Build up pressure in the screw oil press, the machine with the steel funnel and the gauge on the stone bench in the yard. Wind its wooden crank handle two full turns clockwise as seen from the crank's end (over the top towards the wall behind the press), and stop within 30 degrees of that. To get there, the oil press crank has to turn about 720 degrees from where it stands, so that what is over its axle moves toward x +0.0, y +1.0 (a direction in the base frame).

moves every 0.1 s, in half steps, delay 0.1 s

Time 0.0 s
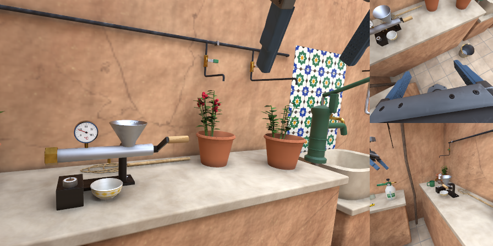C508 R539495321500577563598486517110

hold
R500502510505506503500
R496504526515516507500
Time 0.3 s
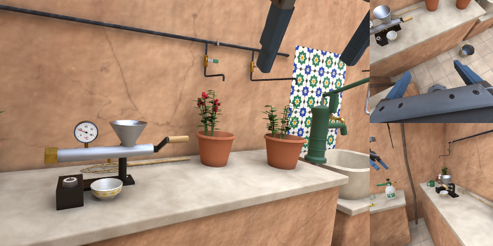C508 R539495321500576564598487515110

R494506546525524516500
R490510563532528523500
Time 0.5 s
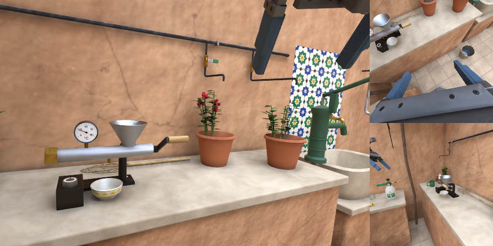C508 R538496326502571571599491505110

R488512575532528530500
R483514576532524532500
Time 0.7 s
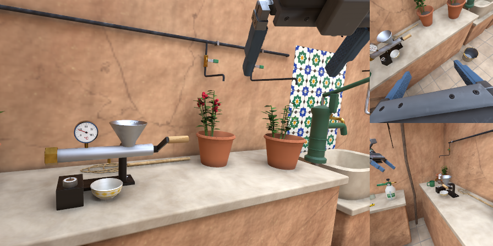C508 R537497334503562578600501494110

R483514576529518537500
R482516574524514540500
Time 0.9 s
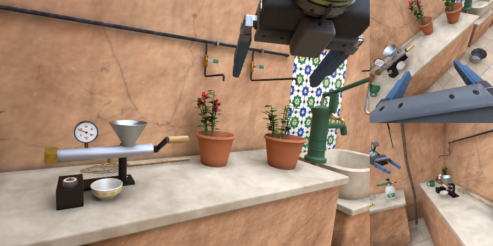C508 R535498342502554584598515488110

R481518578519510543500
R479520579515506546500
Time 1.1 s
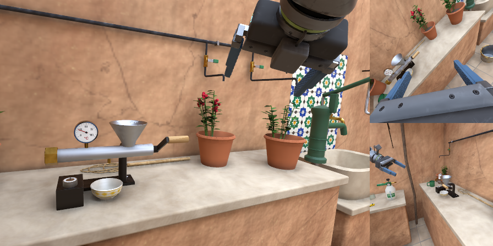C508 R533500350497548588594531486110

R479522579508502547500
R477522577502500548460
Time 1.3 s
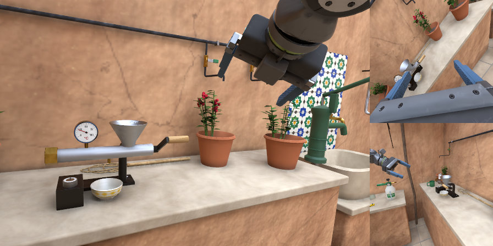C508 R530503358490544589587547486110

R480520563497498540500
R487514540496498528500
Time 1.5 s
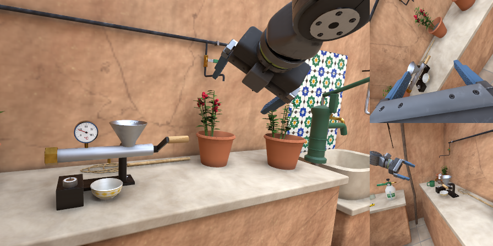C508 R528505365483543589579560486110

R493506525496498518500
R493506523497498514500
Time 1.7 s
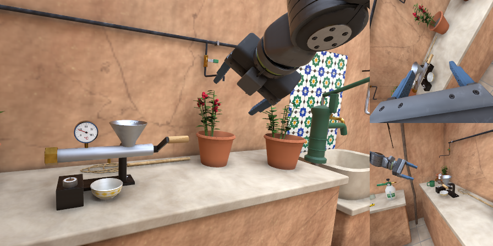C508 R527506368480543588575565486070

R495504523497500514500
R493508521495500513500
